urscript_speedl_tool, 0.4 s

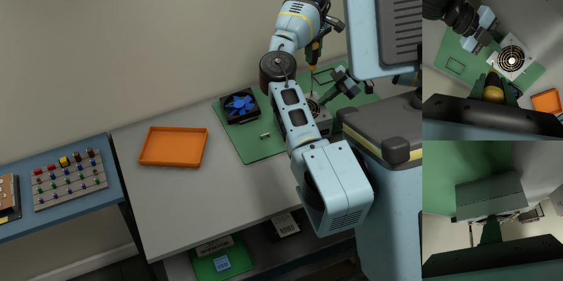R 234 1122 1231, -78 60 -19, 24 0 -97, 0. L 206 965 1278, 1 100 0, -77 0 -64, 31. Base. Camera 1235, -9 71 69, 99 13 0

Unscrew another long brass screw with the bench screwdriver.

speedl(in_tool([0.000, 0.000, 0.000, 0.00, 0.00, 0.00]), a=5) # right
rq_move(254) # right
speedl(in_tool([0.000, 0.004, 0.012, 0.00, 0.00, 0.82]), a=5) # left
rq_move(255) # left
set_base([0.000, 0.000, 0.000])
